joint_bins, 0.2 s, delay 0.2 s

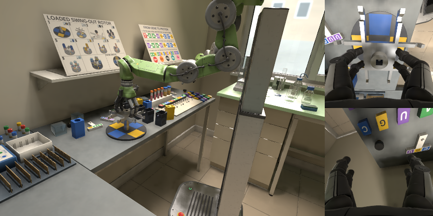R joints 67 16 43 29 41 -75 -110, 394 -731 115, 43 -25 -87, 50 86 0, 126, tips 18 -74 147, 18 74 147, -18 74 147, -18 -74 147. L joints 2 -19 72 42 39 -117 24, 491 211 110, 0 1 -100, -97 24 0, 70, tips 18 44 147, 18 -42 146, -18 -42 146, -18 43 146. Torso joints 816. Base. Camera -13 1083 527, 31 -88 -35, -93 -35 7

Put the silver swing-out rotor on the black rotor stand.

128 128 128 128 128 128 128 255 128 128 128 128 128 128 128 128 128 128 128 128 128 129 125 128 126 131 126 110 128 128 128 128 128 128 128 128 128 128 128 128 128 128 128 128
